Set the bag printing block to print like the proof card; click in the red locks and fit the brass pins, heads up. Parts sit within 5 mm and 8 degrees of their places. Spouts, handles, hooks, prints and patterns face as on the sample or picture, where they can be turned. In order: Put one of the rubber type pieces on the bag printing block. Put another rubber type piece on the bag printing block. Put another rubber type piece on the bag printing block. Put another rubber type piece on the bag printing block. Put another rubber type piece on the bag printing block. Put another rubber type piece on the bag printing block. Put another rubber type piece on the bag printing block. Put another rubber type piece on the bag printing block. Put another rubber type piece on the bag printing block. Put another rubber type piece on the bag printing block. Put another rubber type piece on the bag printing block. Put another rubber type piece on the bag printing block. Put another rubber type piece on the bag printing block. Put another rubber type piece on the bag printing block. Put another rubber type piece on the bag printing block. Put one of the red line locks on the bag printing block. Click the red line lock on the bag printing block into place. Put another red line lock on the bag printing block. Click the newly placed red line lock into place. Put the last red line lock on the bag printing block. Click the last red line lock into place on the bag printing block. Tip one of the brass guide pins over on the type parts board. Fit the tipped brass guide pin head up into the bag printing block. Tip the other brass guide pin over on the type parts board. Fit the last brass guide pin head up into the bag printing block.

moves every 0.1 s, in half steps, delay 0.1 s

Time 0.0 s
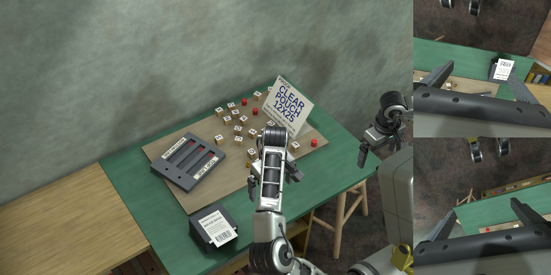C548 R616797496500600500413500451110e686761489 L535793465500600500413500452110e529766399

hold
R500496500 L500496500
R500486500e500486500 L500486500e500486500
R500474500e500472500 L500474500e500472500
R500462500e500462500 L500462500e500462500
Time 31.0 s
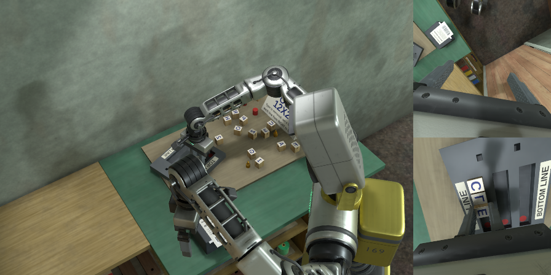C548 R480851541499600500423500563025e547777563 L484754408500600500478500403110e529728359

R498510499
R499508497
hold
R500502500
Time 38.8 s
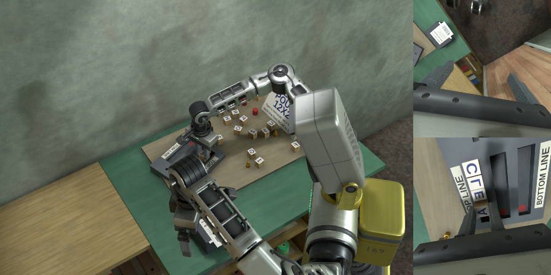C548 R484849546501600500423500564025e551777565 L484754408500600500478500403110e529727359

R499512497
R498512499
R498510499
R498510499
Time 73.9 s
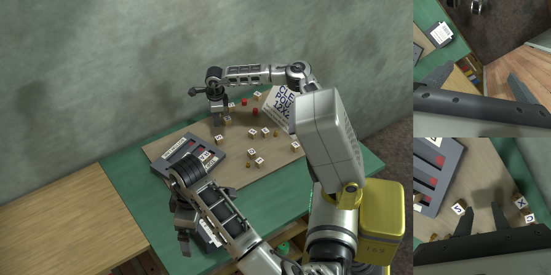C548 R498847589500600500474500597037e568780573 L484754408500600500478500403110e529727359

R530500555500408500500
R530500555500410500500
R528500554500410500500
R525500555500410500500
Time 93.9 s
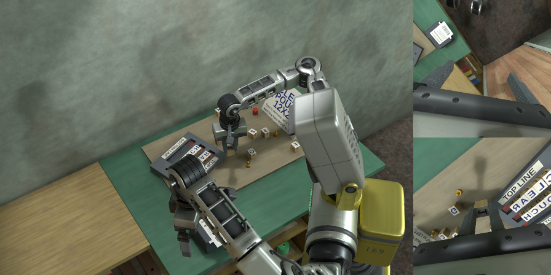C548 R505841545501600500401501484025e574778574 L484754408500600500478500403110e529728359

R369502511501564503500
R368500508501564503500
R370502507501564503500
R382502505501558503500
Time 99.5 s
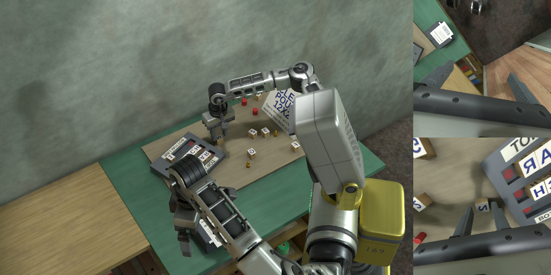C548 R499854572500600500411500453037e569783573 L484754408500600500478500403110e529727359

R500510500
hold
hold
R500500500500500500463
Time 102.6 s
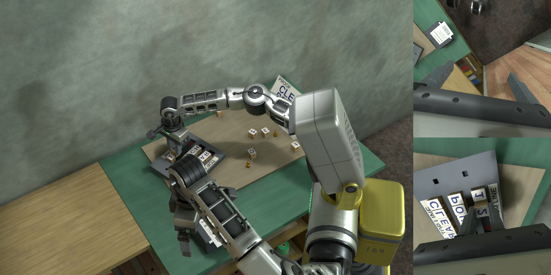C548 R459849552500600500423500564025e530783548 L484754408500600500478500403110e529727359

R499508497
R499510497
R498512499
R498512499
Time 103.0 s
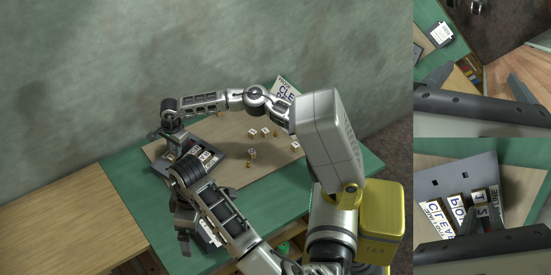C548 R459851552500600500423500564025e530784548 L484754408500600500478500403110e529727359

R499512497
R499510497
hold
R500502500
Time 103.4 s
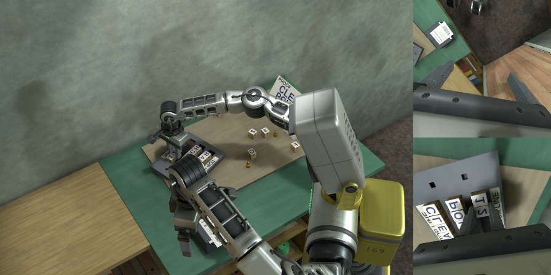C548 R459853551500600500423500564025e529785547 L484754408500600500478500403110e529727359

hold
hold
R500500500500500500510
R500500500500500500506
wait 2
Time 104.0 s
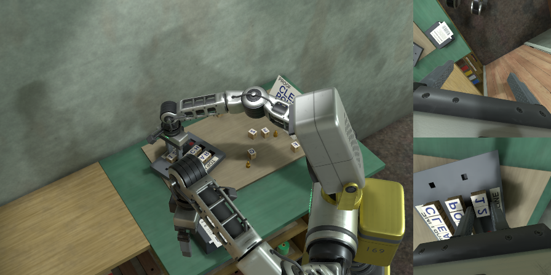C548 R459853551500600500423500564031e529785547 L484754408500600500478500403110e529727359

hold
hold
R500484500
R500470500500498500500
R502460505500496500500
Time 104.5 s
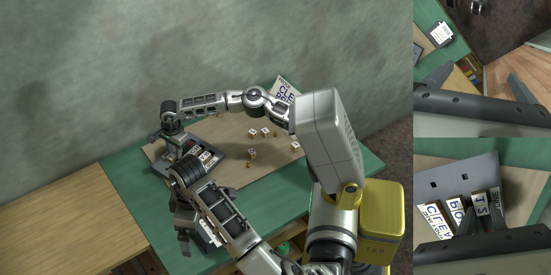C548 R459851551500600500423500564031e530785547 L484754408500600500478500403110e529727359

R508464512500492500506
R525476536500476500500
R543492560500460500500
R561500586500446500500
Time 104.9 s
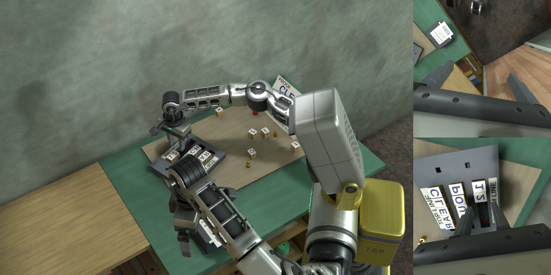C548 R464845558500600500413500549037e535781553 L484754408500600500478500403110e529727359

R572500601500438500500
R577500610500434500500
R577500610498432499500e561496541
R577504610501432498500
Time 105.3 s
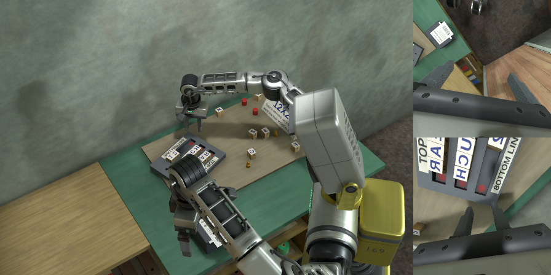C548 R477845578499600500401499510037e546781563 L484754408500600500478500403110e529727359

R575508609500434500500
R573518604500434500500
R568524596501438498500
R551522572501452498500
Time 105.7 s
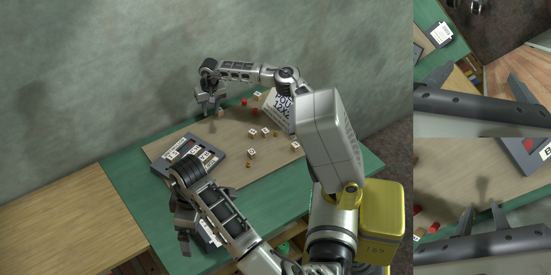C548 R493847601500600500407500463037e557782569 L484754408500600500478500403110e529727359

R531516547500468500500
R513508520502482501500
R504504506
R500500500
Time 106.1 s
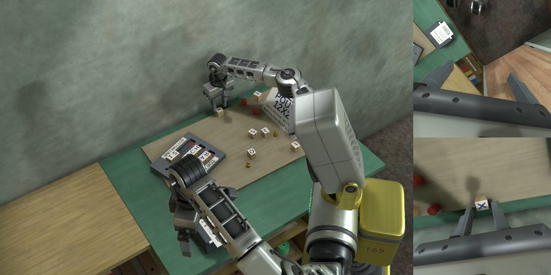C548 R499850609500600500417500445037e559785570 L484754408500600500478500403110e529727359

hold
R500502500
R500514500
R500528500
R500528500
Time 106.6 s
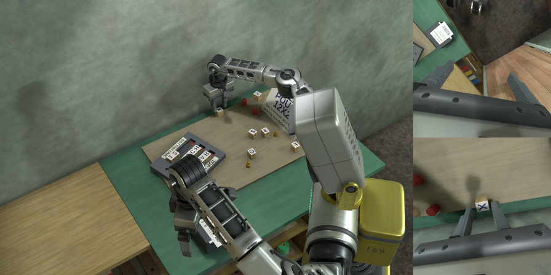C548 R499853609500600500417500445037e559786570 L484754408500600500478500403110e529727359

R501522498
hold
R498504499
hold
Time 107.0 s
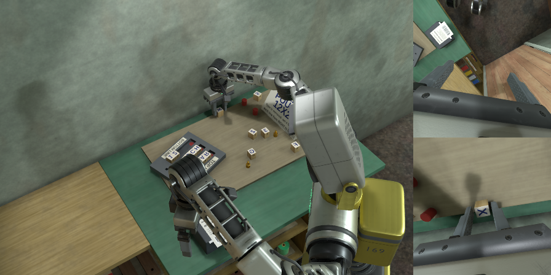C548 R500856609500600500417500445037e558787569 L484754408500600500478500403110e529727359

R500500500500500500463
hold
hold
hold
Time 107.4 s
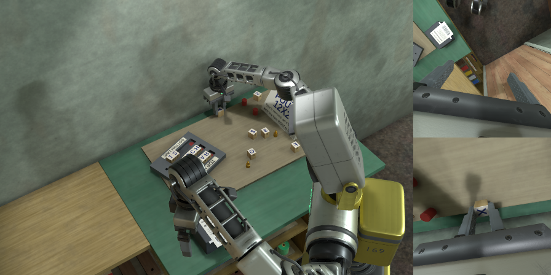C548 R499856609500600500417500445025e558787569 L484754408500600500478500403110e529727359

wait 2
R499486497500514500500
R497472490500530500500
R497458480500552500500
R497454469498572499500
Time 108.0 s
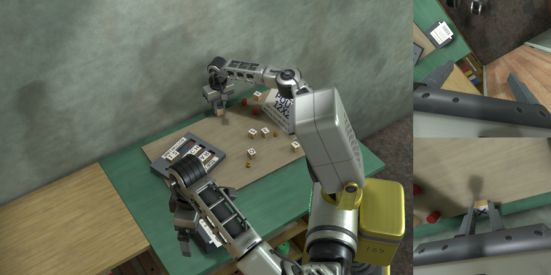C548 R499851607500600501407500464025e560785570 L484754408500600500478500403110e529727359

R492468460498584499500
R489488457500588500500
R485498455500588500500e506486500
R483500455500588500500
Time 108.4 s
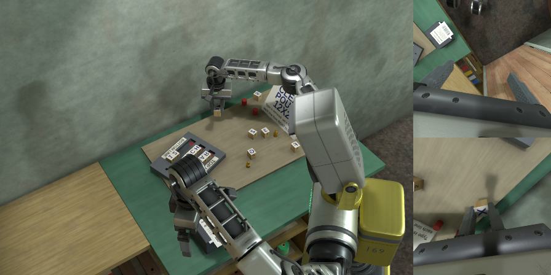C548 R497847598500600500403500525025e563781571 L484754408500600500478500403110e529727359

R478500457500588500500
R478502459500588500500
R474500462500588500500
R472500463500588500500
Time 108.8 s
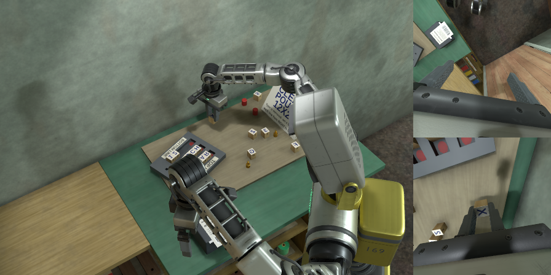C548 R492847589500600500438500578025e561780570 L484754408500600500478500403110e529727359

R469500464500588500500
R468500466500588500500
R466500467500588500500
R465500469500588500500
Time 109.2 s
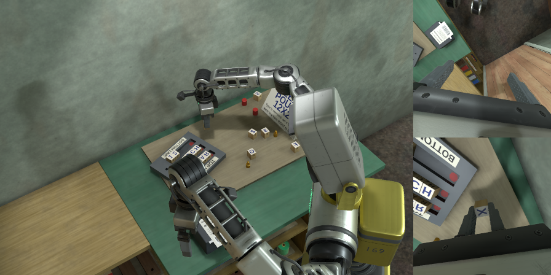C548 R486847583501600500490500599025e556780568 L484754408500600500478500403110e529727359

R464500471500590500500e467492480
R464500471499590502500
R462498470502588501500
R465500469500588500500
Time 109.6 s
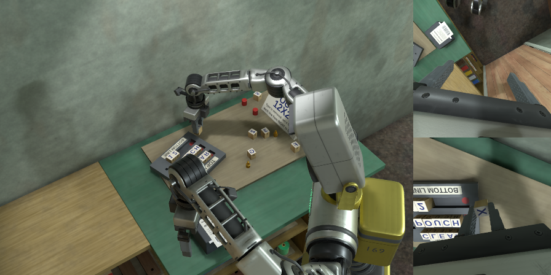C548 R477847576500600500559500581025e547779563 L484754408500600500478500403110e529727359

R465500469500588500500
R468500468500588500500
R468500466500588500500
R469500464500588500500
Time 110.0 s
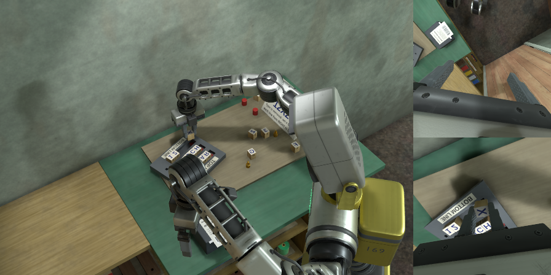C548 R470847569500600500596500529025e541780558 L484754408500600500478500403110e529727359

R472500463500588500500
R474500462500588500500
R478502463500586500500
R482506465500580500500e478490479
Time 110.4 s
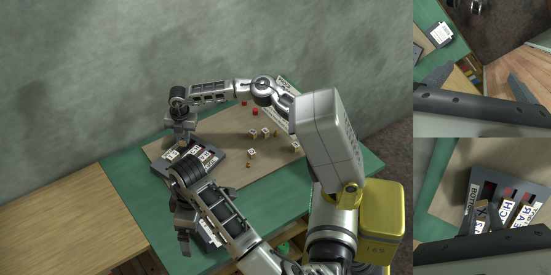C548 R465847562500600500596500473025e536780555 L484754408500600500478500403110e529727359

R487508473500562500500e485492483
R491508484500542500500e489500489
R498506493500522500500e498506499
hold
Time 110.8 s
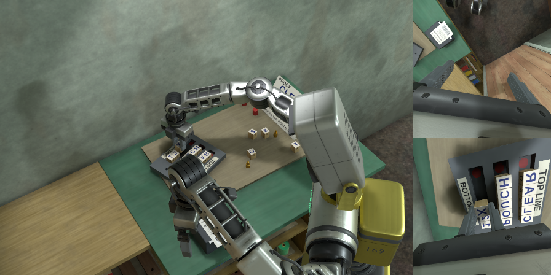C548 R463848557500600500578500437025e533779551 L484754408500600500478500403110e529727359

R500500500
hold
hold
R500504500
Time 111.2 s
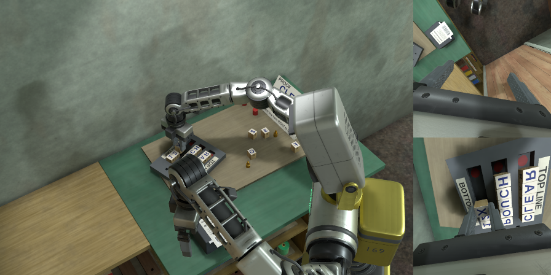C548 R463849557500600500577500436025e533779551 L484754408500600500478500403110e529727359

R499508497
R499510497
R499510497
R499512497
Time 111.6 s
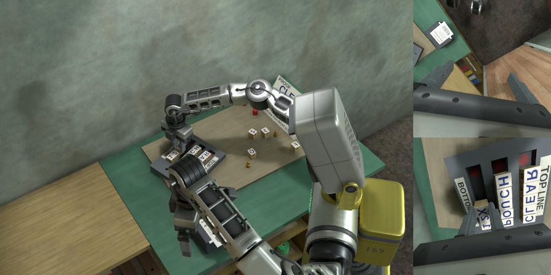C548 R462850556500600500577500437025e533780551 L484754408500600500478500403110e529727359

R498512499
R498512499
R499510497
R499506497
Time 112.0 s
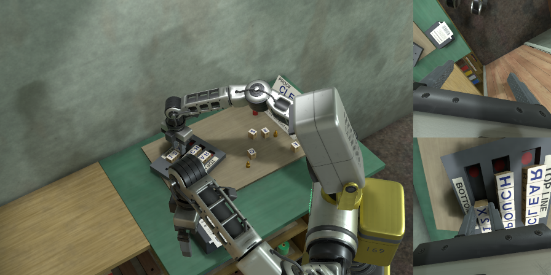C548 R462853556500600500577500437025e532781551 L484754408500600500478500403110e529727359

R500502500
hold
hold
R500500500500500500510
R500500500500500500506
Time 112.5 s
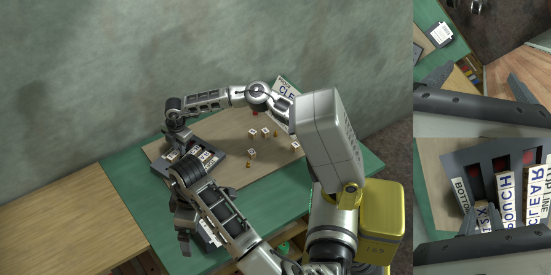C548 R462853556500600500577500437025e532782551 L484754408500600500478500403110e529727359

hold
hold
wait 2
R500486500
R502470501
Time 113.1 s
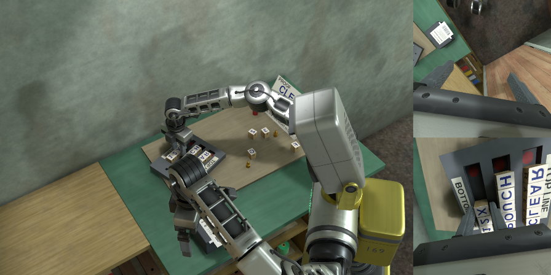C548 R462853556500600500577500437031e532781551 L484754408500600500478500403110e529727359

R506466502
R513472505500500500506
R540484518500502500500
R572494531
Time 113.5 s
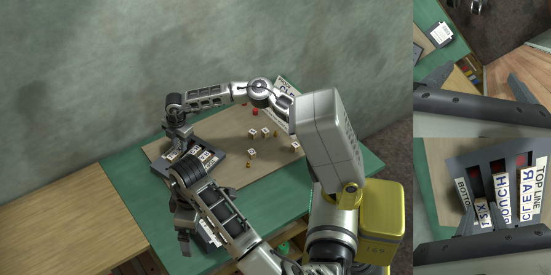C548 R463847556500600500577500437037e534778552 L484754408500600500478500403110e529727359

R600500542498502499500
R618500544498502499500
R627500544501504498500
R630500541e625500549
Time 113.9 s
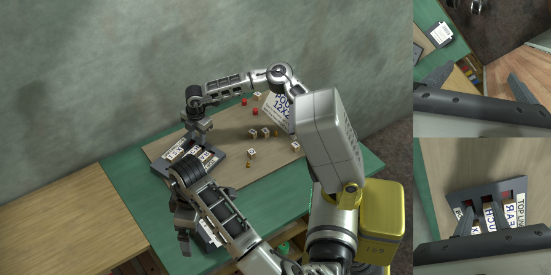C548 R486846565500600500576500435037e560775570 L484754408500600500478500403110e529727359

R631500539498502499500e629512538
R631502539498502499500
R626510539501502498500
R615518535501502498500
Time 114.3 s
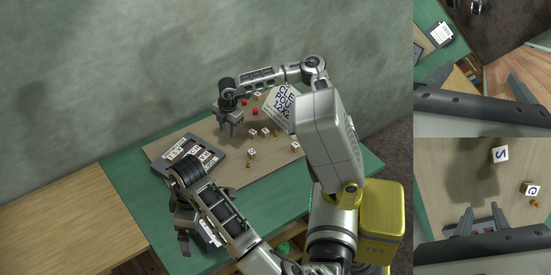C548 R514847573499600500575500434037e589780576 L484754408500600500478500403110e529727359

R586518527
R555514519499502497500
R526508510
hold
